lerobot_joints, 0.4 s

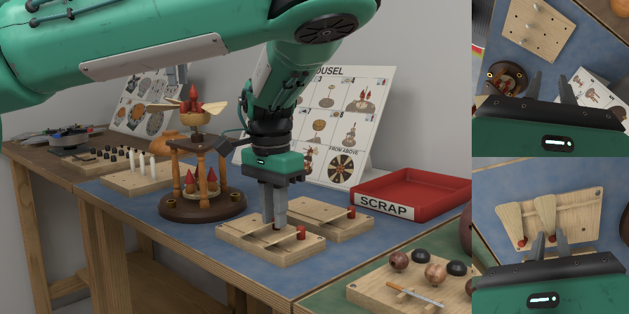R joints 106 48 -124 112 -88 66 60, 535 -258 44, 0 0 -100, 0 100 0, 22. L joints 108 37 -99 86 -76 93 -21, 652 208 252, 0 0 -100, 94 35 0, 32. Torso joints 658. Base. Camera -12 -865 362, 59 77 -24, 78 -62 -6
{"right_j1.pos": 106.4, "right_j2.pos": 48.3, "right_j3.pos": -124.4, "right_j4.pos": 111.5, "right_j5.pos": -88.0, "right_j6.pos": 65.6, "right_j7.pos": 59.8, "right_grip.pos": 20, "left_j1.pos": 108.0, "left_j2.pos": 36.6, "left_j3.pos": -98.9, "left_j4.pos": 85.9, "left_j5.pos": -75.9, "left_j6.pos": 92.8, "left_j7.pos": -21.2, "left_grip.pos": 29, "t1.pos": 658.1, "forward.pos": 0.0, "left.pos": 0.0, "turn_left.pos": 0.0}

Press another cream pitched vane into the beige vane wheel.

{"right_j1.pos": 106.3, "right_j2.pos": 48.2, "right_j3.pos": -124.3, "right_j4.pos": 111.6, "right_j5.pos": -88.0, "right_j6.pos": 65.6, "right_j7.pos": 60.1, "right_grip.pos": 20, "left_j1.pos": 108.0, "left_j2.pos": 36.6, "left_j3.pos": -98.9, "left_j4.pos": 85.9, "left_j5.pos": -75.9, "left_j6.pos": 92.8, "left_j7.pos": -21.2, "left_grip.pos": 29, "t1.pos": 658.1, "forward.pos": 0.0, "left.pos": 0.0, "turn_left.pos": 0.0}
